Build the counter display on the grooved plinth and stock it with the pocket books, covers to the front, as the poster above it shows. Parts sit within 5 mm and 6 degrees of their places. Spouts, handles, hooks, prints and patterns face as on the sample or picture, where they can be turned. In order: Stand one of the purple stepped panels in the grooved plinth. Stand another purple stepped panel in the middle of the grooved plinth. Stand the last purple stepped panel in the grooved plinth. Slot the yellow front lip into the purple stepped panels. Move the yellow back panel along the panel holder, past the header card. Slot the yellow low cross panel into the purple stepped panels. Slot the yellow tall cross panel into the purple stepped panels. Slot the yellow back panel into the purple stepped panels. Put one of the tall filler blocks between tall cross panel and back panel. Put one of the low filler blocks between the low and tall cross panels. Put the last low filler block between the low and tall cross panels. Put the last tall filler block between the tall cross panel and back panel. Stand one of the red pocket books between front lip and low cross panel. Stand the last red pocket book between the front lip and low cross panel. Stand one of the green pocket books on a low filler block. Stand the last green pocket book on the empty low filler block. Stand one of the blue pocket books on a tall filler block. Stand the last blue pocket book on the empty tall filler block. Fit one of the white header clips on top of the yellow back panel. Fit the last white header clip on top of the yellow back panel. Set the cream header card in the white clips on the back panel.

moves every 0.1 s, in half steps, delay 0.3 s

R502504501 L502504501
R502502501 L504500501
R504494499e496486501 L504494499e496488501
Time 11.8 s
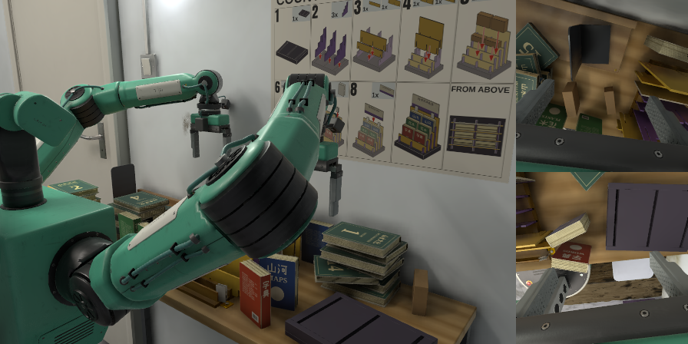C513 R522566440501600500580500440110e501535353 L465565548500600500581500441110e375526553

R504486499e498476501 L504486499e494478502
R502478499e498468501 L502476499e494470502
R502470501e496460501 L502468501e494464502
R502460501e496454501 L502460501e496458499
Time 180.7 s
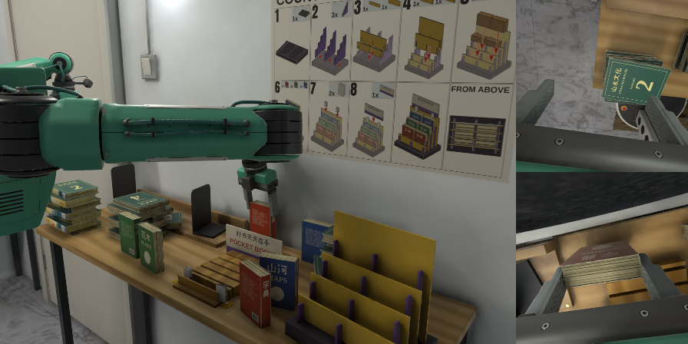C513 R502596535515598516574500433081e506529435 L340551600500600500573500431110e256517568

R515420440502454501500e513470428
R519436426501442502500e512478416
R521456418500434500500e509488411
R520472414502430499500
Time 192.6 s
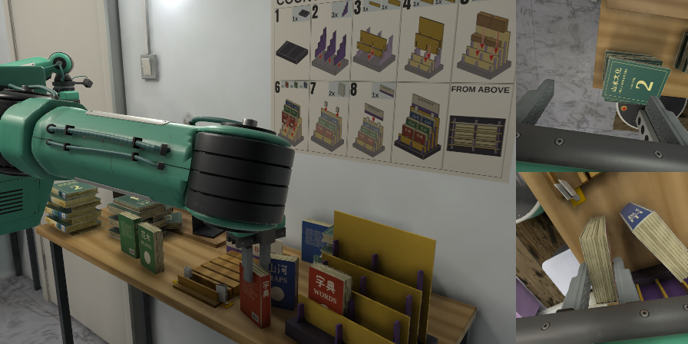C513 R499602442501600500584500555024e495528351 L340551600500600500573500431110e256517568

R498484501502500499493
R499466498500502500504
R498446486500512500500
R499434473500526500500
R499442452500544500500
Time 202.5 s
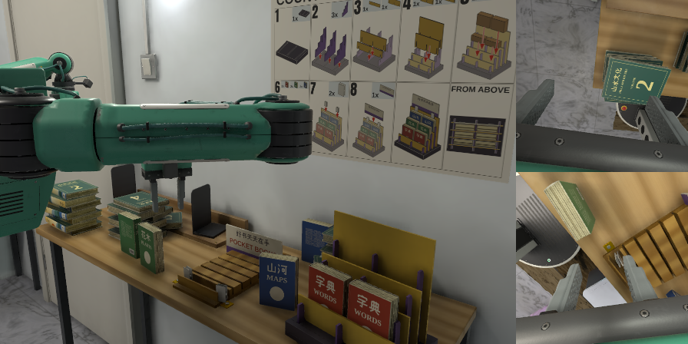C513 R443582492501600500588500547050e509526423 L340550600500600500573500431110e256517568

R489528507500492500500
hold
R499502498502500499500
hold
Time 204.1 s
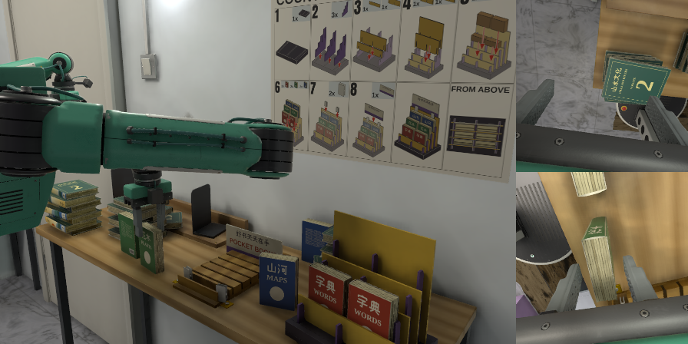C513 R431601500500600500573500569050e503538442 L340551600500600500573500431110e256517568

hold
R499500496500502500469
hold
R499502498
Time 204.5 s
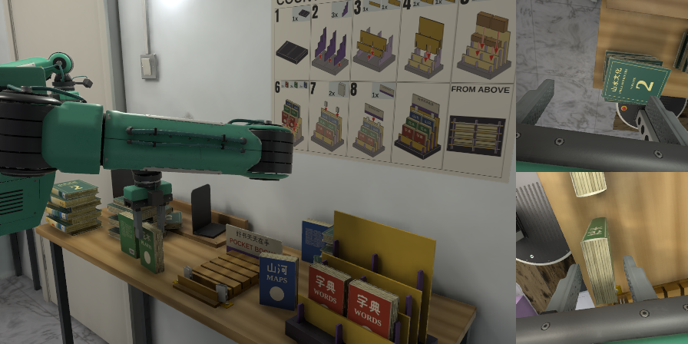C513 R431602500500600500573500569050e503539441 L340551600500600500573500431110e256517568

hold
hold
R499502498500500500493
R499502498500500500504
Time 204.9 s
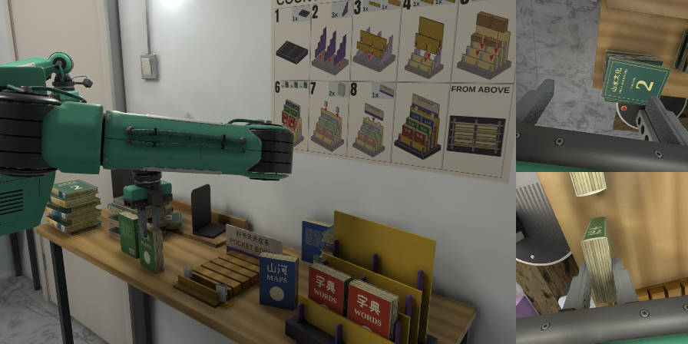C513 R431601500500600500573500568024e503539441 L340551600500600500573500431110e256517568

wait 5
R499484498
R501464498
R509440494
R519420486
R540422471
R558436455
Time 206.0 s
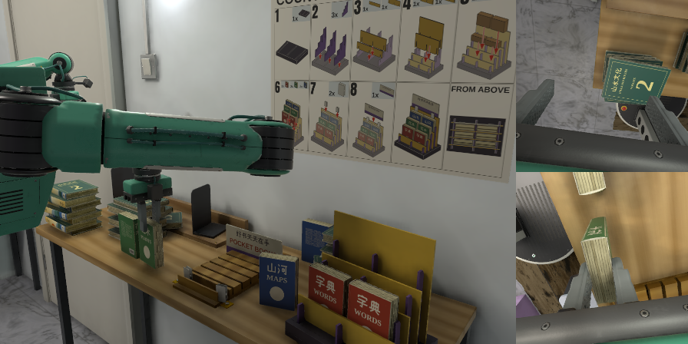C513 R431596500500600500573500568024e503537441 L340551600500600500573500431110e256517568

R574456445e527466395
R581472440e522474384
R583480440500500500500e515484380
R583480440e505486381
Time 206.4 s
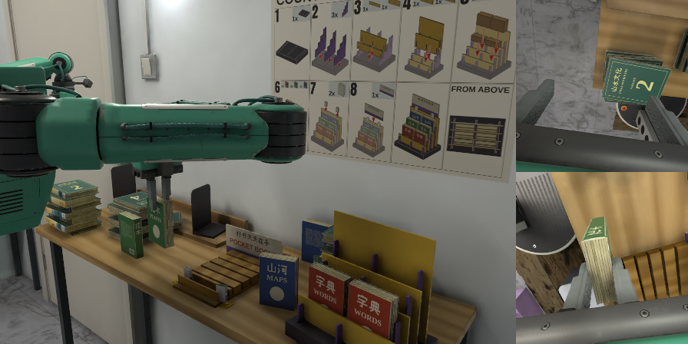C513 R441580492500600500573500568024e508527430 L340551600500600500573500431110e256517568

R583478438
R583478438
R583480440502500499500
R585480439
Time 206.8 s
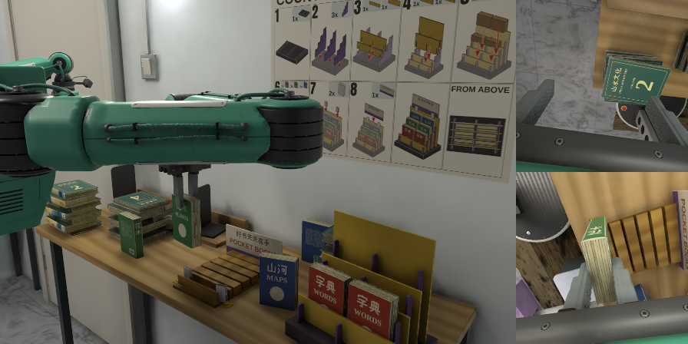C513 R460575479500600500573500568024e511523404 L340551600500600500573500431110e256517568

R585478439
R583478440
R583478440
R583480440
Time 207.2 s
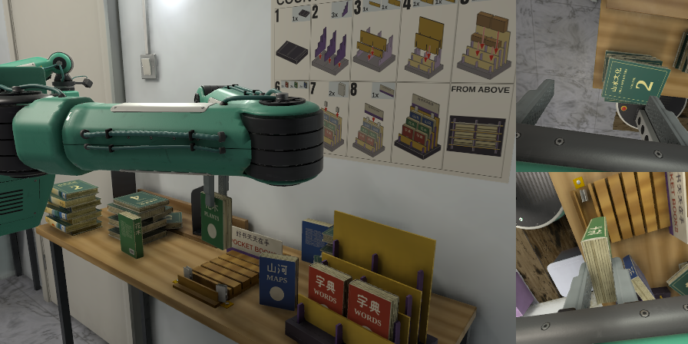C513 R479570466499600501573500568024e507523378 L340551600500600500573500431110e256517568

R583480438499502498500
R583478440
R583478440
R583480440
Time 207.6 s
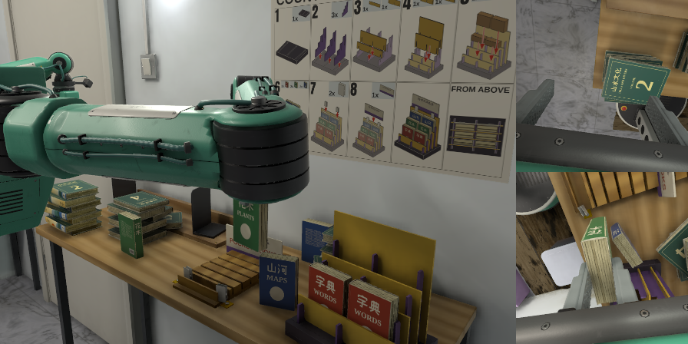C513 R498565452499600500573500568024e500523361 L340551600500600500573500431110e256517568

R583480440501500498500
R583478440
R583478438
R583480440
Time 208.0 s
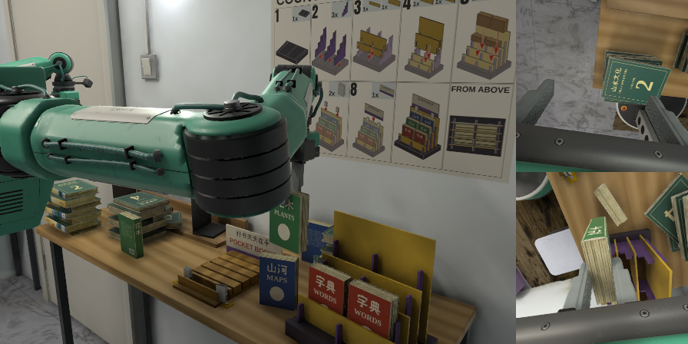C513 R519560437499600500574500568024e493523349 L340551600500600500573500431110e256517568

R583480440
R583482440
R578500443
R565520451
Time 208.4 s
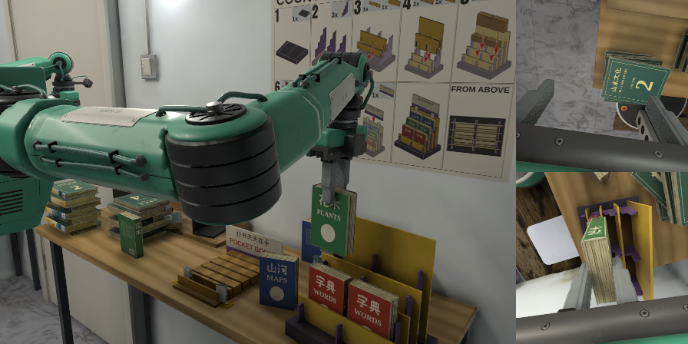C513 R536555426499600501574500568024e491523346 L340551600500600500573500431110e256517568

R543542469
R519554486
R505536495
R499512498499500498500
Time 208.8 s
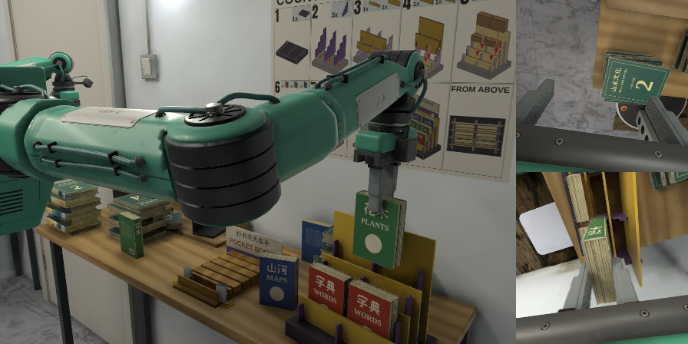C513 R552557414499600501574500568024e491523346 L340551600500600500573500431110e256517568

hold
hold
R495508497500502500500
R494518493
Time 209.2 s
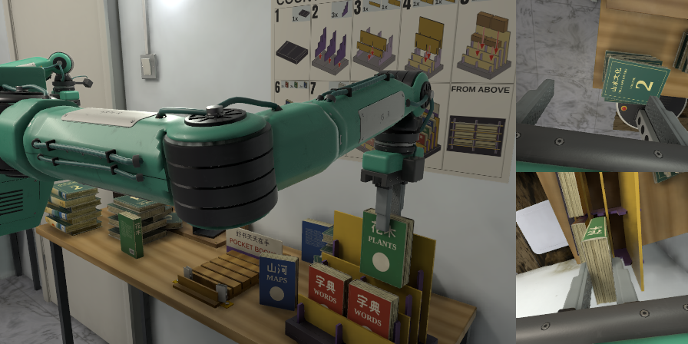C513 R554563413500600500574500568024e490524345 L340551600500600500573500431110e256517568

R496524495
R499522498
R498516499
R498510499
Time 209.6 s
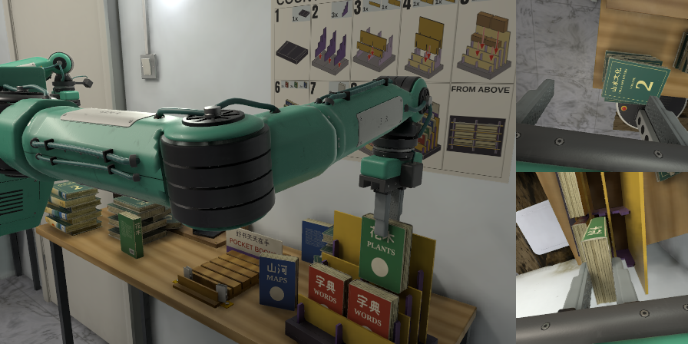C513 R553566413500600500574500567024e490524344 L340551600500600500573500431110e256517568

R498506499
hold
hold
hold
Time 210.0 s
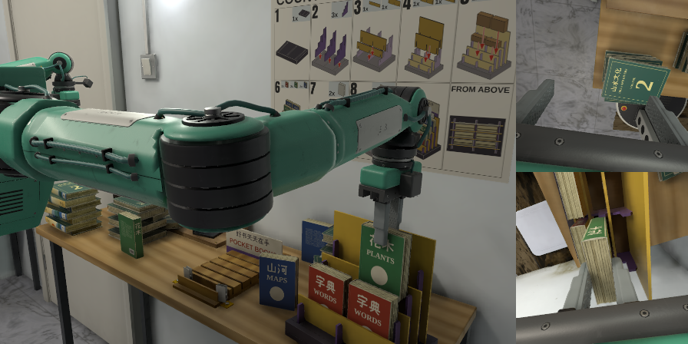C513 R553570413500600500574500567024e490524344 L340551600500600500573500431110e256517568

R502510499
R504522501
R504530501
R500532500
R498536499
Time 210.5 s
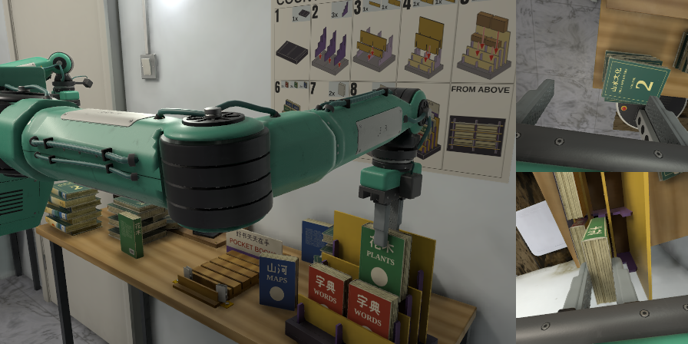C513 R553571413500600500574500567024e490524344 L340551600500600500573500431110e256517568

R499538498
R499538496
R497534497
R497526497
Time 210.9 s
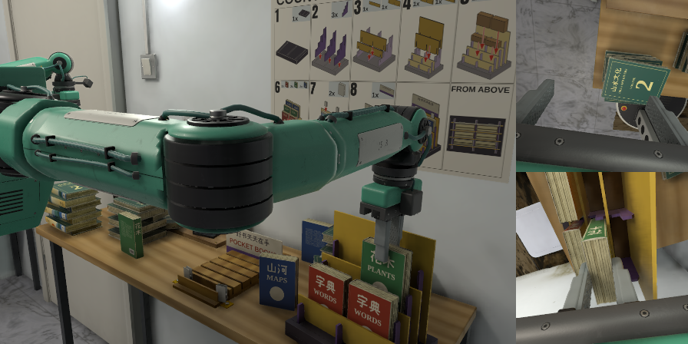C513 R554579413500600500574500567024e490525344 L340551600500600500573500431110e256517568

R498516499
hold
R499506498498500501500
R499506498
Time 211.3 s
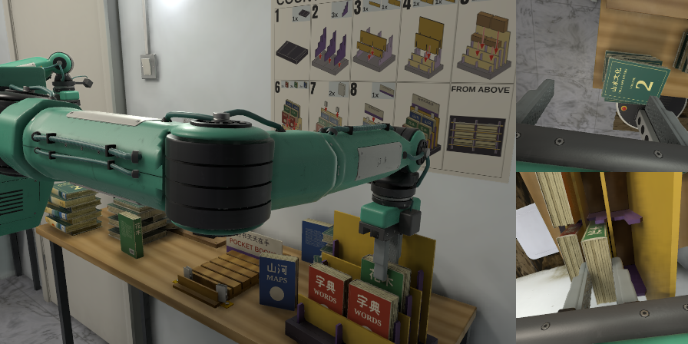C513 R554586413500600500574500567024e490525344 L340551600500600500573500431110e256517568

hold
R499500498500500500500
hold
hold
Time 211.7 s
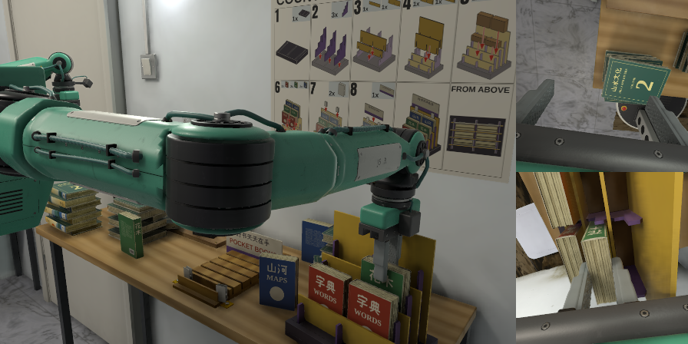C513 R554586413500600500574500567024e490525345 L340551600500600500573500431110e256517568

hold
R498502501500500500510
hold
hold
hold
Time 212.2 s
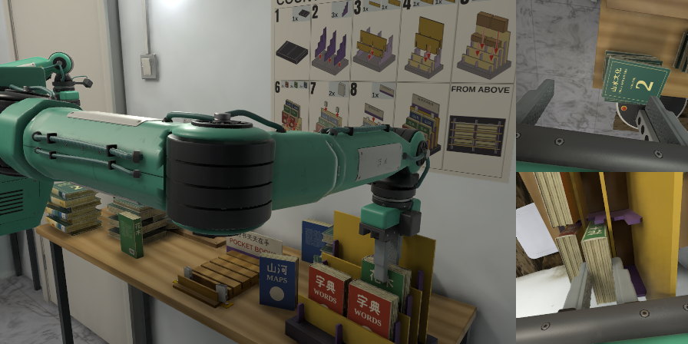C513 R554586413500600500574500567024e490525345 L340551600500600500573500431110e256517568

R499484498
R497466497
R498450499
R498440499500500500516
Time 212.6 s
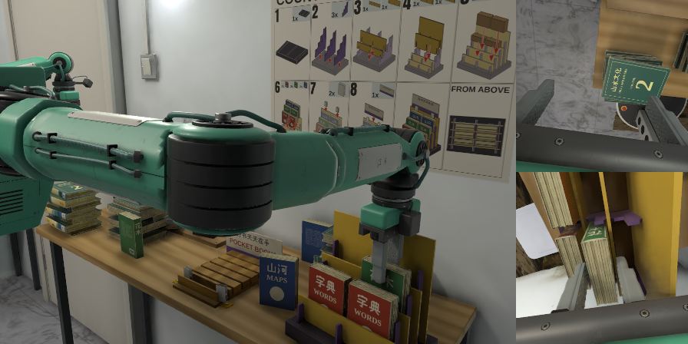C513 R554585413500600499574501567034e490525345 L340551600500600500573500431110e256517568

R500424500
R500408500
R498400501
R498396501
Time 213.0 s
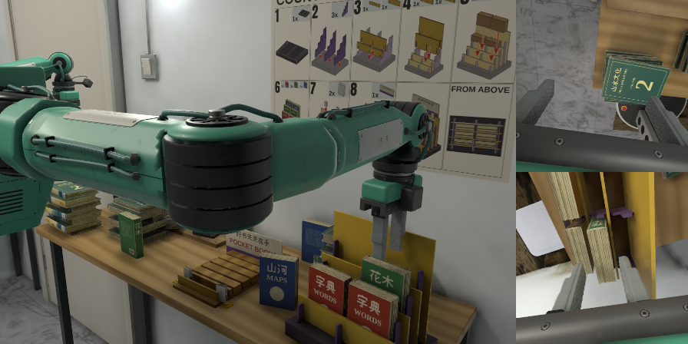C513 R554570413500600500574500567050e490524345 L340551600500600500573500431110e256517568

R500396500
R499402498
R498426501
R497452503e508478512 Le502500499
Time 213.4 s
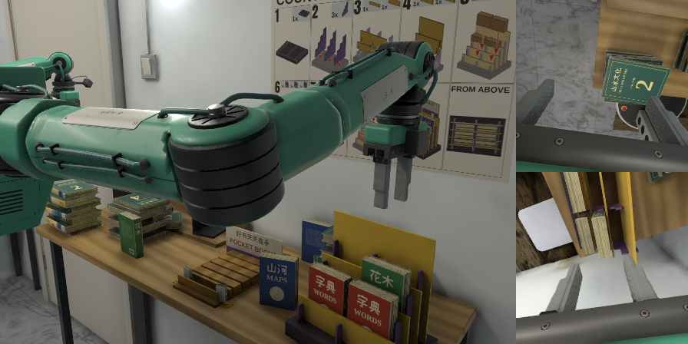C513 R554550413500600500574500567050e492523347 L340551600500600500573500431110e256517568

R495464504e501468504 Le502500499
R494464502e499464502
R493464504e497462503
R483460513e497458505
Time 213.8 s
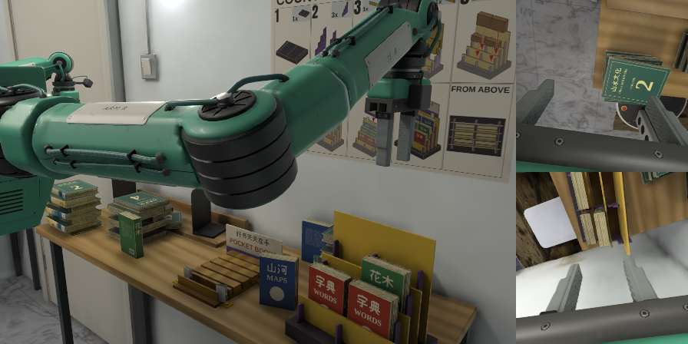C513 R554534413500600499574500567050e495520351 L341551600500600500573500431110e256517568

R469450523502498501500e495454504
R458448530e495450505
R441470543e497470503
R424496556e498490501
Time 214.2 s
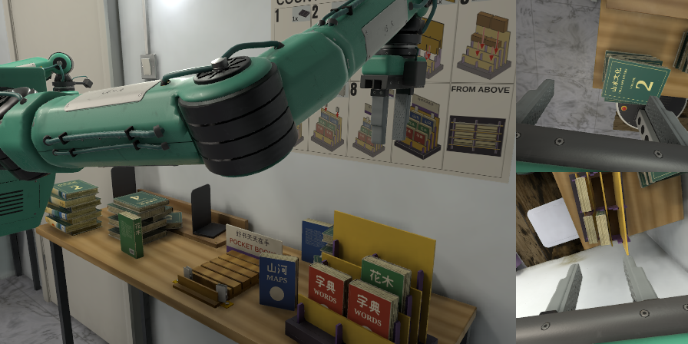C513 R551525415500600499574500567050e494512352 L341551600500600500573500431110e256517568

R419518560
R417532560500498500500
R419538560
R419540560501498502500
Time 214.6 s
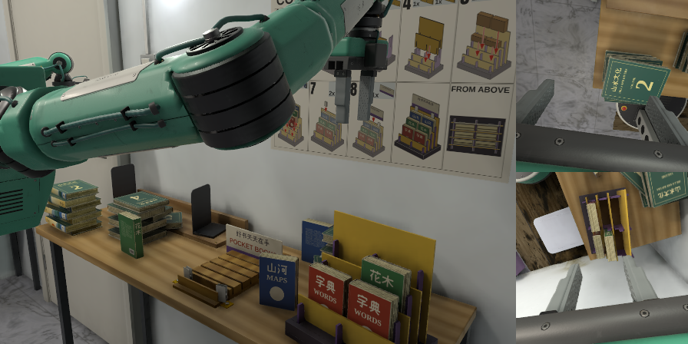C513 R537520425500600500574500567050e494505352 L340551600500600500573500431110e256517568

R419540560e506488515
R419540561e507482519
R419540560e511482526
R419542560e513478532
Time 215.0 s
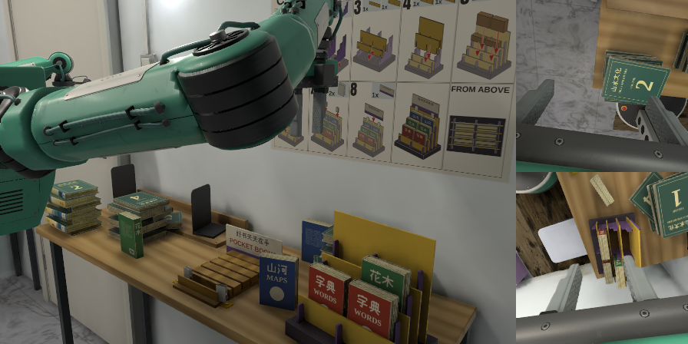C513 R519529439501600499573500568050e495506354 L340551600500600500573500431110e256517568

R421542559502498501500
R419540560
R419540560501498502500
R419540561e517468564
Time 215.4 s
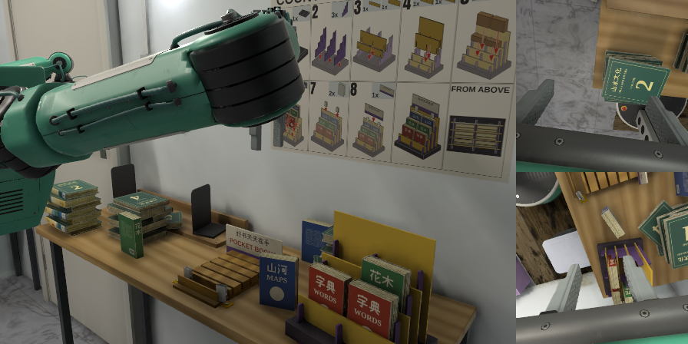C513 R502538452501600499573500568050e497501360 L340551600500600500573500431110e256517568

R419540561e515466571
R419540560e515470579
R419542560e514472588
R419542561502498501500e509474595
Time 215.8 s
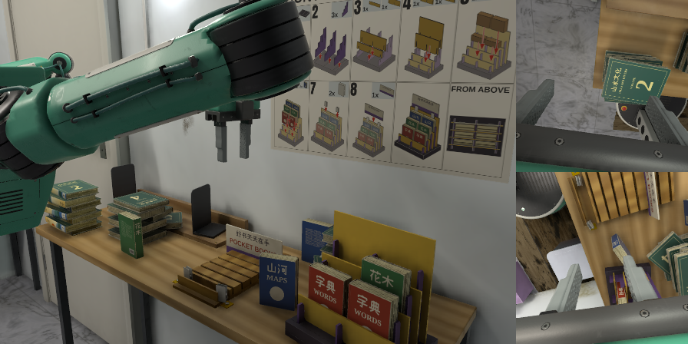C513 R485546466500600499572500569050e500495372 L340551600500600500573500431110e256517568

R419542561e505478602
R419540561501498502500e501482610
R419540561e496486613
R419540561502498501500e489490613
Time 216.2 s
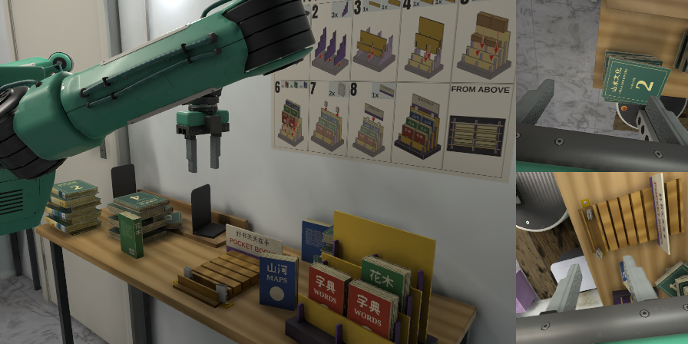C513 R465556480501600499571500570050e503487397 L340551600500600500573500431110e256517568

R419540560e482494615
R419542560e476500616
R419542561e470506616
R419540561502498501500e463510614
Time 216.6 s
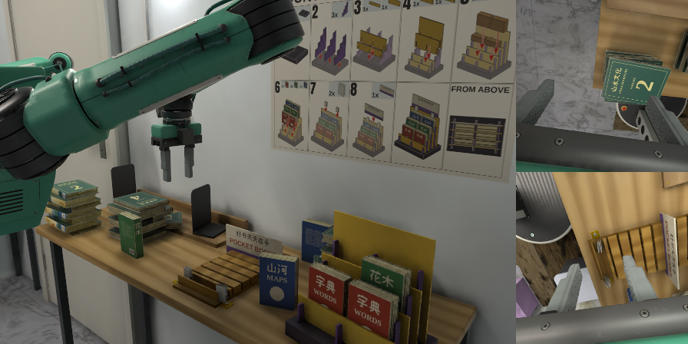C513 R448565494500600499571500571050e501484422 L340551600500600500573500431110e256517568

R419540560
R421540559500498500500
R421542559
R425544554502498501500e448524589
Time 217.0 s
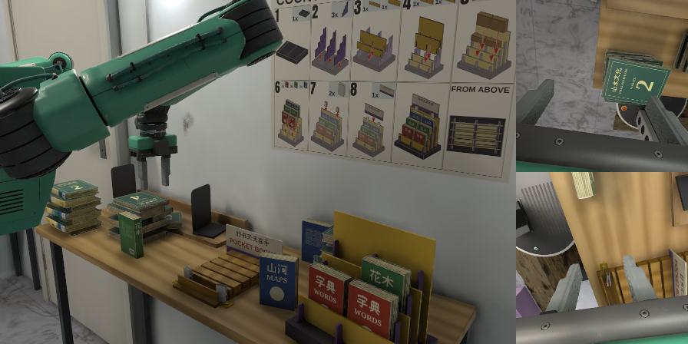C513 R432573506500600500570500571050e495485442 L340551600500600500573500431110e256517568

R446550538e460524565
R468554521
R488538508
hold
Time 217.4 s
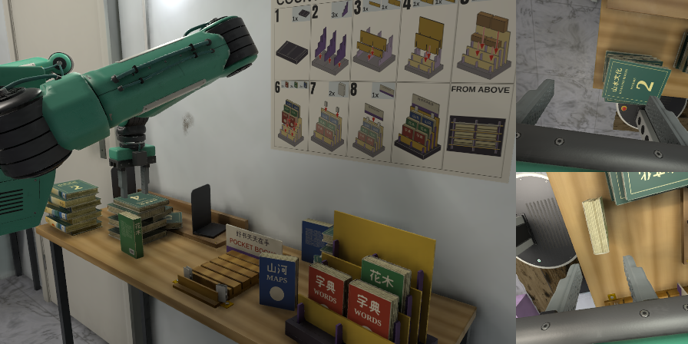C513 R416582518500600500569500572050e484490464 L340551601500600500573500431110e256517568

R499502498500500500500
hold
R501502498
R503514495
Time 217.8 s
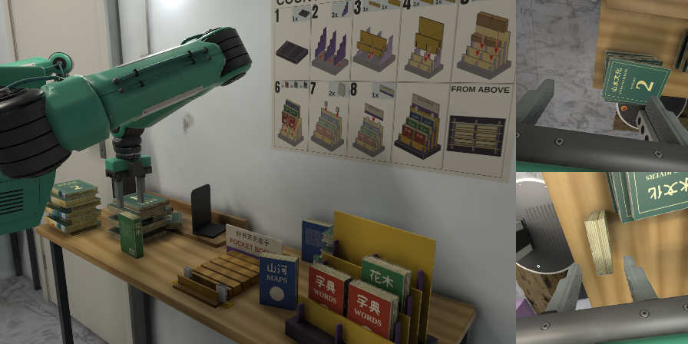C513 R413589521500600500569500572050e481495470 L340551600500600500573500431110e256517568

R504528493502498499500
R502538493
R501540496
R501540498e493516512
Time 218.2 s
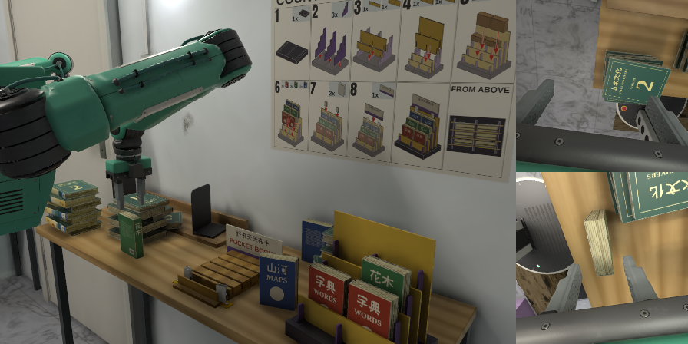C513 R413591520500600500569500573050e481495471 L340551600500600500573500431110e256517568

R499534498499500498500
R499522498
R499512498
R499506498
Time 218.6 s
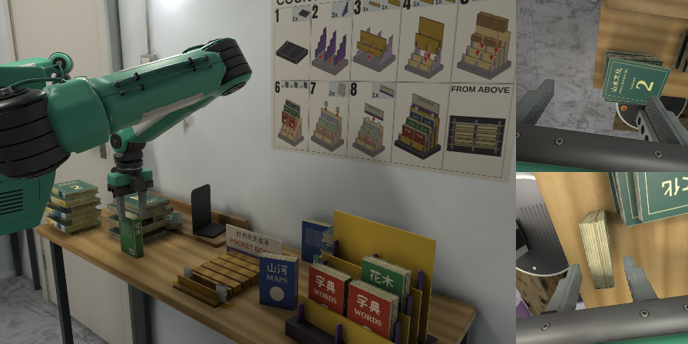C513 R414599520500600501568499573050e481500473 L340551600500600500573500431110e256517568

R499504496
R499504496
hold
hold
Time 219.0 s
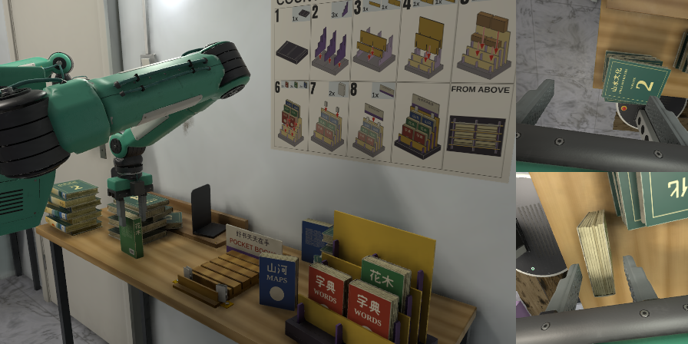C513 R414601520501600500568499573050e480501474 L340551600500600500573500431110e256517568

R501500498500500500469
hold
hold
hold
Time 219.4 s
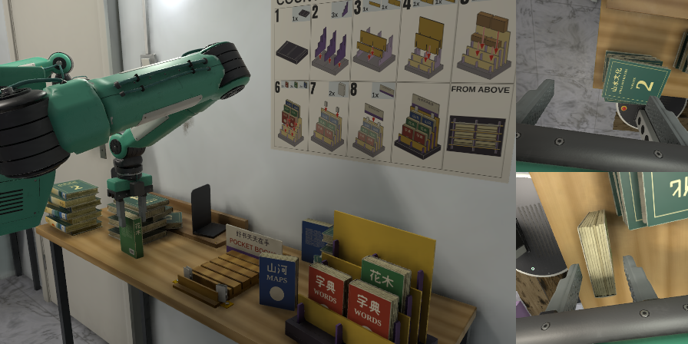C513 R414602520501600500568499573050e480502474 L340551600500600500573500431110e256517568

R499502498
R499502498500500500493
R499502498500500500504
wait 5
R499484498
R499462498
R499436498
R499414498e505448474
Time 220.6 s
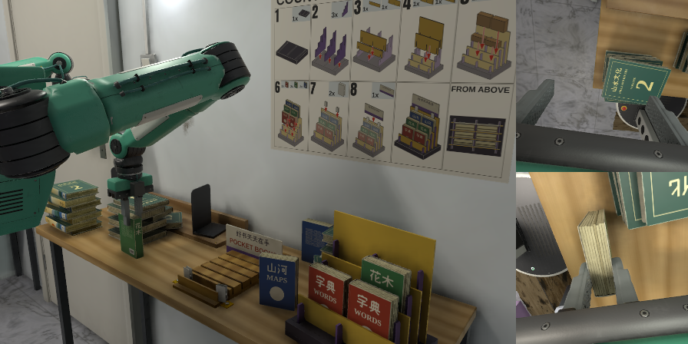C513 R414601520501600500568499573024e480501474 L340551600500600500573500431110e256517568

R500402500e506442467
R499396498e505442464
R504396493501504502500e505444459
R513398488501510502500e510446452
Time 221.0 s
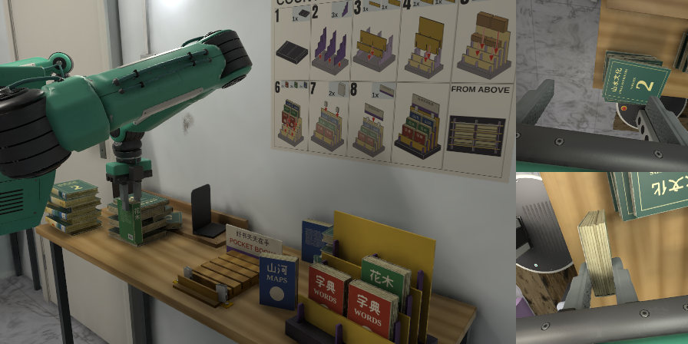C513 R414585520501600500568499573024e481491468 L340551600500600500573500431110e256517568

R527404478500520500500e515450442
R543414468500532500500e520454428
R561432456500544500500e528460414
R572452445498554501500e532470404
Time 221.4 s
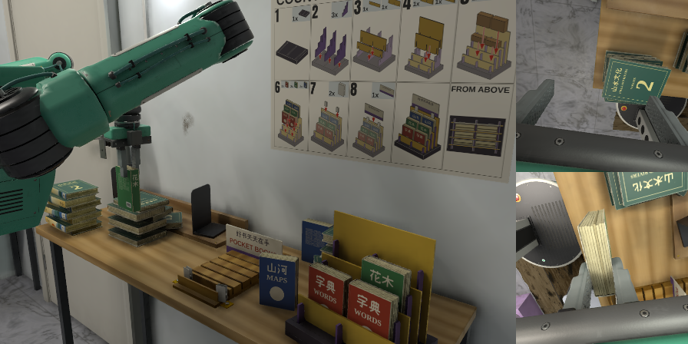C513 R416562518500600500572500569024e484479457 L340551600500600500573500431110e256517568

R581474439498560501500e533480400
R585490438498564499500e532488398
R585498438498566499500e528496399
R585502438498564501500e524502398
